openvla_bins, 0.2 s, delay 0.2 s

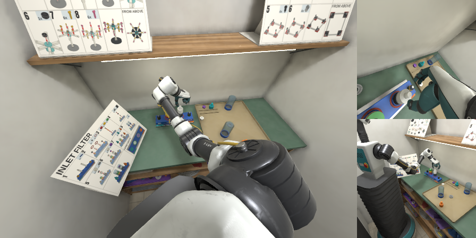R 22 -106 806, 0 64 77, 81 -46 38, 50, tips 15 14 125, 24 79 126, 7 79 125, -10 41 65, -21 40 59. Base. Head -38 50. Camera 720, 0 -64 -77

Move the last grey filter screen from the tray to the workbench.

164 124 132 128 141 145 132 128 128 128 128 128 128 128 128 128 128 128 128 128 127 129 128 128 128 128 128
